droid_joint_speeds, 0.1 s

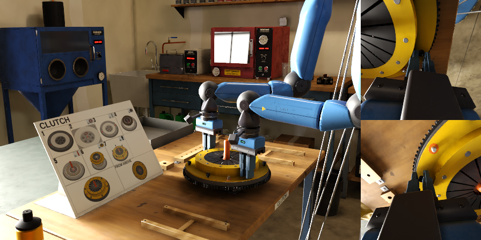R joints -4 3 90 0 -93 143, 456 -189 899, 0 0 -100, -66 75 0, 12. L joints -32 -7 101 0 -94 -105, 346 47 901, 0 0 -100, -67 74 -1, 12. Torso joints 839. Base. Camera 516 1194 1343, 3 -97 -23, -100 -3 -1

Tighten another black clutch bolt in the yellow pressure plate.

[0.00, 0.00, 0.01, 0.00, 0.00, 0.00, 1.00, 0.00, 0.00, 0.01, 0.00, 0.00, 0.00, 1.00, 0.000, 0.000, 0.000, 0.00]
